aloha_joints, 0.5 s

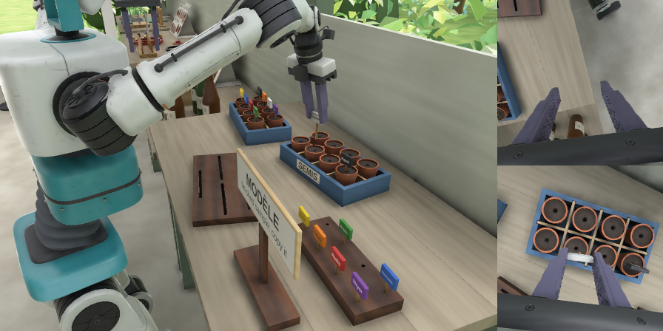R joints 118 15 -125 67 -63 68 42, 622 -132 179, 24 0 -97, 1 -100 1, 39. L joints 141 69 -105 108 -61 115 -68, 340 351 323, 0 0 -100, -93 37 0, 65. Torso joints 371. Base. Camera -71 -824 563, 49 73 -49, 82 -57 -2
[2.470, 1.201, -1.830, 1.889, -1.061, 2.011, -1.192, 0.51, 2.062, 0.268, -2.184, 1.173, -1.107, 1.194, 0.725, 0.30, 0.371, 0.000, 0.000, 0.000]

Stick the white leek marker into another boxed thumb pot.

[2.470, 1.201, -1.830, 1.886, -1.060, 2.012, -1.193, 0.51, 2.028, 0.229, -2.200, 1.153, -1.132, 1.175, 0.883, 0.23, 0.370, 0.000, 0.000, 0.000]
